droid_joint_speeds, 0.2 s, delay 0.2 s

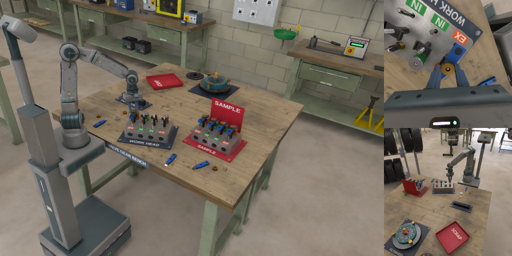R joints -43 10 -82 122 12 58 73, 365 -191 1131, 0 1 -100, -88 47 1, 28. Torso joints 590. Base. Camera -781 -1297 2050, 72 42 -55, 54 -84 6

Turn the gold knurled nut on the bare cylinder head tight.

[-0.02, 0.56, -0.38, 0.03, 0.60, 0.22, 1.30, 0.76, 0.000, 0.000, 0.000, 0.00]
